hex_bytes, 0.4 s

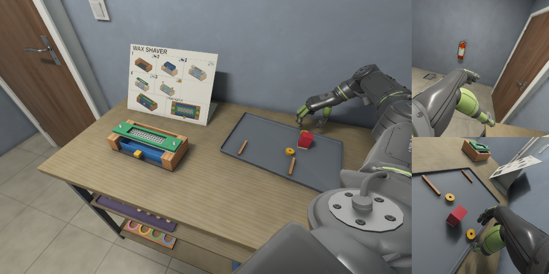R 409 451 550, 0 100 0, -97 0 23, 51, tips 15 14 125, 24 80 125, 7 80 126, -10 41 66, -21 39 59. L -464 21 132, -16 52 84, 98 20 6, 96, tips 15 12 123, 21 -106 124, 4 -106 125, -13 -107 122, -28 -104 102. Base. Head -35 43. Camera 515, 0 69 73, 100 0 0

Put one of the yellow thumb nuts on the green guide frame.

8078038CD8008008007798008008008008008008008008008008008008008008007FE7FB802800800800000800800800800800800800800800800800800800800800800800800800800
